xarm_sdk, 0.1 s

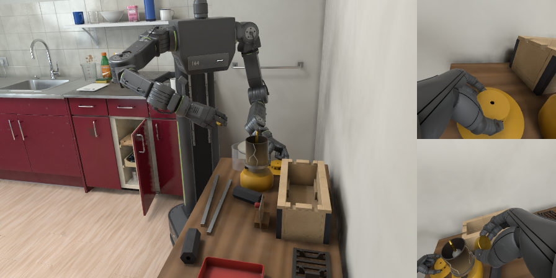R 619 -148 281, -34 71 -62, 90 43 0, 20, tips 13 25 104, 20 57 105, 5 58 105, -9 36 47, -18 35 43. L 519 130 26, 63 -37 -68, -51 -86 -1, 33, tips 13 -9 105, 13 -72 105, 5 -37 53, -9 -35 47, -18 -35 43. Base. Camera 1563 -507 624, -88 30 -37, 34 94 -5
right.set_servo_cartesian([618.9, -148.2, 280.8, 179.9, -52.0, 115.4])
right.set_gripper_position(212)
right.move_thumb(12.7, 24.5, 104.1)
right.move_index(20.1, 56.7, 105.0)
right.move_middle(5.2, 57.7, 105.1)
right.move_ring(-8.6, 36.3, 47.1)
right.move_little(-18.2, 35.1, 42.9)
left.set_servo_cartesian([518.9, 130.0, 26.1, -179.5, -47.1, -30.8])
left.set_gripper_position(351)
left.move_thumb(12.6, -8.8, 104.6)
left.move_index(12.5, -72.1, 105.3)
left.move_middle(5.1, -37.4, 52.9)
left.move_ring(-8.6, -35.1, 47.3)
left.move_little(-18.0, -34.6, 43.1)
base.move(0.0, 0.0, 0.0)

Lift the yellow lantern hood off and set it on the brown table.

right.set_servo_cartesian([618.6, -148.2, 281.1, 179.9, -52.0, 115.4])
right.set_gripper_position(53)
right.move_thumb(14.4, 39.6, 99.1)
right.move_index(19.1, 48.2, 102.5)
right.move_middle(5.3, 49.6, 102.1)
right.move_ring(-8.7, 36.6, 46.9)
right.move_little(-17.9, 35.1, 43.0)
left.set_servo_cartesian([518.7, 130.2, 25.3, -179.6, -47.0, -30.7])
left.set_gripper_position(196)
left.move_thumb(13.3, -17.8, 104.6)
left.move_index(13.7, -62.2, 105.3)
left.move_middle(5.1, -37.4, 52.8)
left.move_ring(-8.8, -35.3, 47.0)
left.move_little(-17.5, -33.8, 43.7)
base.move(0.0, 0.2, 0.0)
